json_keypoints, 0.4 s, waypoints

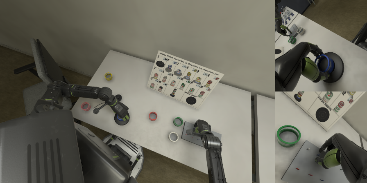R 494 -347 38, 0 0 -100, 97 25 0, 8, tips 15 30 125, 15 62 125, 6 44 74, -10 40 67, -21 39 60. L 268 92 52, -1 0 -100, 2 100 0, 50, tips 15 -11 124, 24 -76 125, 6 -76 124, -10 -43 56, -22 -42 51. Base. Camera 161 -123 877, 35 26 -90, 59 -81 0
{"right": {"points": [494.1, -347.9, 157.7, 480.2, -350.9, 37.7, 506.9, -344.0, 37.6], "thumb": [15.0, 30.5, 124.9], "index": [15.3, 62.4, 125.2], "middle": [6.4, 43.7, 74.3], "ring": [-9.7, 40.2, 66.5], "little": [-20.9, 39.1, 60.0]}, "left": {"points": [268.5, 91.5, 172.4, 268.4, 126.7, 52.5, 266.9, 56.9, 52.4], "thumb": [15.2, -10.9, 124.0], "index": [24.1, -76.0, 124.9], "middle": [5.9, -75.5, 124.3], "ring": [-10.1, -42.9, 56.0], "little": [-22.0, -41.9, 50.8]}, "base": [0.0, 0.0, 0.000]}

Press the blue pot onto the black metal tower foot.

{"right": {"points": [495.3, -348.2, 156.9, 485.0, -350.3, 36.9, 504.3, -345.2, 36.9], "thumb": [15.0, 37.5, 123.9], "index": [15.3, 58.4, 125.2], "middle": [6.5, 43.5, 74.7], "ring": [-9.8, 40.1, 66.6], "little": [-20.9, 38.4, 59.5]}, "left": {"points": [268.5, 91.7, 169.4, 268.0, 130.0, 49.7, 266.4, 54.9, 49.2], "thumb": [15.1, -6.9, 124.1], "index": [24.2, -79.1, 124.9], "middle": [6.0, -78.7, 124.4], "ring": [-10.0, -42.5, 56.0], "little": [-21.5, -41.6, 50.9]}, "base": [0.1, -0.2, 0.000]}
